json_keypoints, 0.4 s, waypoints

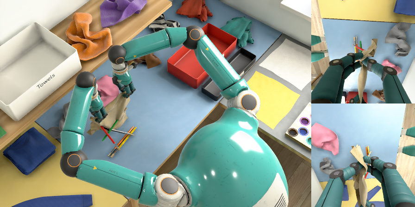R 531 -26 244, -3 0 -100, -100 1 3, 0, tips 0 -5 143, 12 6 145, -12 6 145. L 536 136 246, -2 -1 -100, 100 0 -2, 0, tips 0 5 143, 12 -8 145, -12 -8 145. Base. Camera -264 627 1614, 39 -41 -82, -76 -65 -4
{"right": {"points": [535.2, -25.9, 364.3, 541.3, -25.9, 244.0, 521.3, -25.7, 244.7], "thumb": [0.0, -5.0, 143.2], "index": [11.5, 6.5, 144.9], "middle": [-11.5, 6.4, 145.0]}, "left": {"points": [537.5, 137.2, 365.8, 545.6, 135.7, 245.6, 525.6, 135.8, 246.0], "thumb": [0.0, 5.4, 143.1], "index": [11.5, -7.6, 145.0], "middle": [-11.5, -7.8, 145.4]}, "base": [0.0, 0.0, 0.000]}

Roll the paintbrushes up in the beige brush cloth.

{"right": {"points": [535.8, -26.9, 364.3, 541.3, -26.0, 244.0, 521.3, -25.7, 244.8], "thumb": [0.0, 3.9, 138.4], "index": [11.5, -1.2, 141.1], "middle": [-11.5, -2.6, 140.9]}, "left": {"points": [537.5, 137.2, 365.9, 545.7, 135.7, 245.8, 525.5, 135.7, 246.1], "thumb": [0.0, -4.3, 138.6], "index": [11.5, 1.3, 141.0], "middle": [-11.5, 2.2, 141.3]}, "base": [0.0, -4.3, 0.000]}
